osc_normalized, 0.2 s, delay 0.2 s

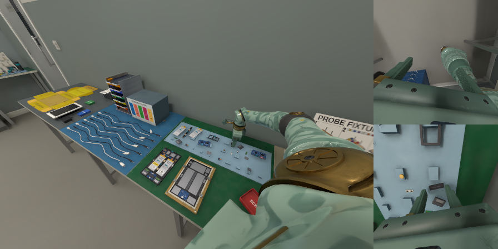R 352 -644 933, -1 1 -100, 57 -82 -1, 45. L 298 398 1162, 0 0 -100, 0 -100 0, 110. Base. Camera 95 -53 1528, 62 -48 -62, -62 -79 0

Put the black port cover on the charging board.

[0.000, -0.004, -0.001, 0.000, 0.000, 0.000, 0.19, 0.000, 0.000, 0.000, 0.000, 0.000, 0.000, -1.00, 0.000, 0.000, 0.000]
